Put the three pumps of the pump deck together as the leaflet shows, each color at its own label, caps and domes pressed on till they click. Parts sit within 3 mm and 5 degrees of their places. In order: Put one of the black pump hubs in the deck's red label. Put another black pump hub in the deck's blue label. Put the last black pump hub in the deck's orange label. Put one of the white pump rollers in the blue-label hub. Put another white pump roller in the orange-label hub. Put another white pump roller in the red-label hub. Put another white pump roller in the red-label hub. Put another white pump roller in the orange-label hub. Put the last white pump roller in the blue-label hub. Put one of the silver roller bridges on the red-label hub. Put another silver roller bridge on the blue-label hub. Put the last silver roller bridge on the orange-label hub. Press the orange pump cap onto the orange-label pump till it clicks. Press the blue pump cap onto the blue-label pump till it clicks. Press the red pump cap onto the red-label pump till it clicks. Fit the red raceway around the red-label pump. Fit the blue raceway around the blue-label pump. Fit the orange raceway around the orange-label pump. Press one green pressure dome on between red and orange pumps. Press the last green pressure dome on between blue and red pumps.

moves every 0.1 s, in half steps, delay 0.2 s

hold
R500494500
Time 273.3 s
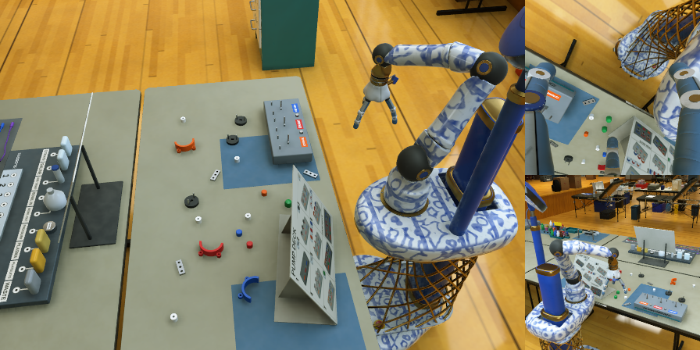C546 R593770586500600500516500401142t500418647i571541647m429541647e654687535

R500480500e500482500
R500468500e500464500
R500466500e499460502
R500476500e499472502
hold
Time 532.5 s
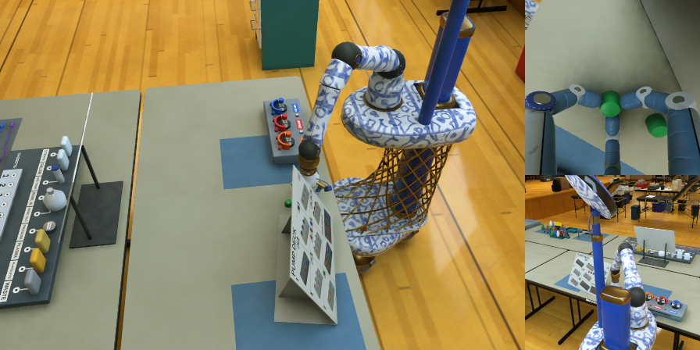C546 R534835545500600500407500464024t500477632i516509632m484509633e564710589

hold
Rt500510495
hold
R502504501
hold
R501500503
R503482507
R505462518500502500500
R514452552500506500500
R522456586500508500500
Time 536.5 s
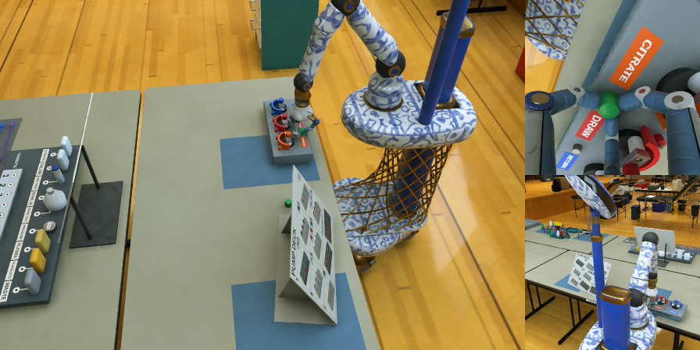C546 R534822624500600500401500489022t500477631i515508630m485508631e565685634

R499490502
Ri484491489m515491489
hold
hold
R500496500t500506497i491495495m508495495
R500498500t500500499i499500500m501500500
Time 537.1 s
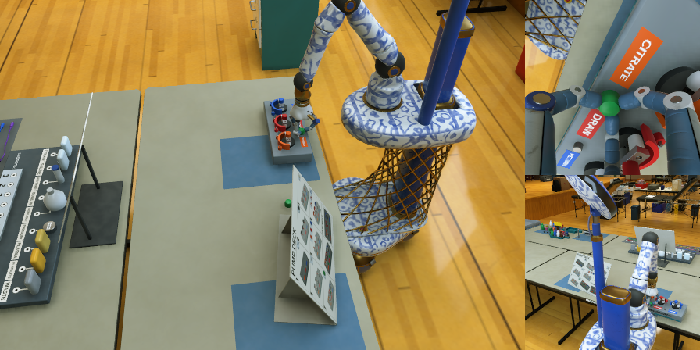C546 R534821624500600501401500489022t500477632i515508632m485508632e566684634

Rt500499500i501500500m499500500
R499500502t500499500i502501500m499501500
Rt500498499i502501499m498501499
R500502500t500497499i502502499m498502499
Rt500492501i509506500m491506500
Rt500494500
R500496500t500497500m493504500
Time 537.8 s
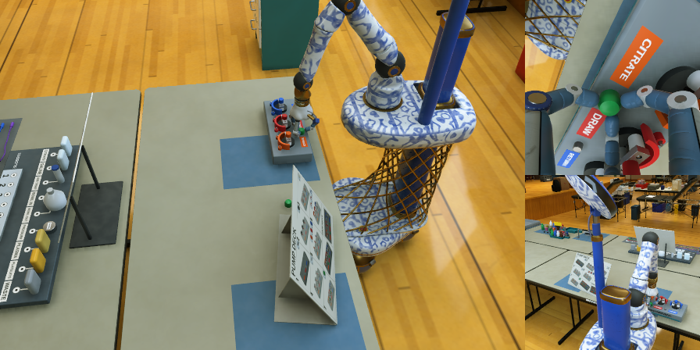C546 R534821624500600501401500489029t500473632i518510632m482510632e566684634

R500476500500496500500t500496504i507505505m492505505e517486511
R500452493500490500500t500496505i506504505e535474516
R496426473500482500500
R489414447498474499500t500499501i502501501m498501501
R483436412498468499500
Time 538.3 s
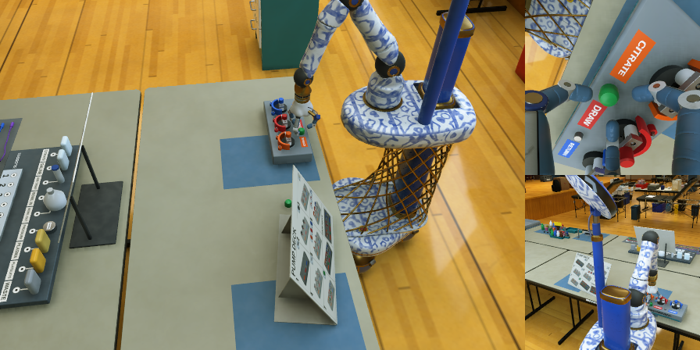C546 R534814623500600501401500484054t500465636i530517637m470517637e570681636

R480472389497462498500
R477506375496460499500
R475522374494458501500
R475528374494456501500
R476530372494456501500
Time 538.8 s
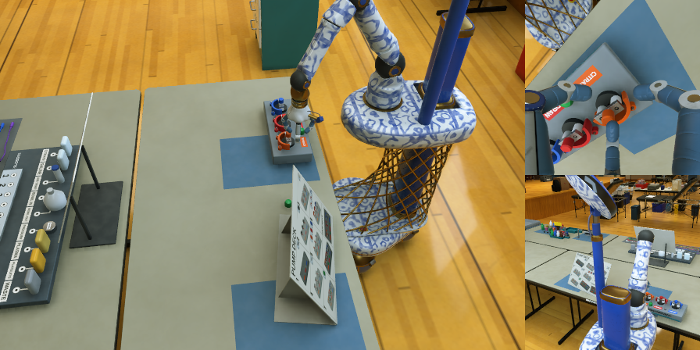C546 R528806594501600498413500451056t500465637i531518637m469518637e570682628

R478530373496456502500
R477530375495456504500
R477530375493460503500
R476532376493462503500
R477540385495466504500
